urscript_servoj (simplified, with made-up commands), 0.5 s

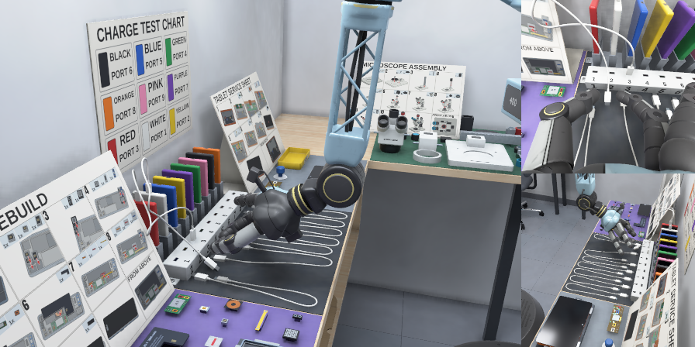R joints -22 60 -1 116 33 -52 88, 781 149 77, 81 -15 -56, -18 -98 0, 27, tips 0 -27 176, 30 125 157, 0 24 178, -30 125 157. Torso joints 602. Base. Camera 640 1054 574, 7 -93 -36, -100 -8 1
servoj([-0.3835, 1.0526, -0.0176, 2.0170, 0.5800, -0.9052, 1.5337])
rq_move(209)
set_thumb([0.000, -0.027, 0.176])
set_index([0.030, 0.125, 0.157])
set_middle([0.000, 0.024, 0.178])
set_ring([-0.030, 0.125, 0.157])
set_torso([0.602])
set_base([0.000, 0.000, 0.0000])

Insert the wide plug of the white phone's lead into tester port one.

servoj([-0.4010, 1.0487, -0.0095, 2.0343, 0.6279, -0.9214, 1.5322])
set_base([0.000, 0.000, -0.0002])
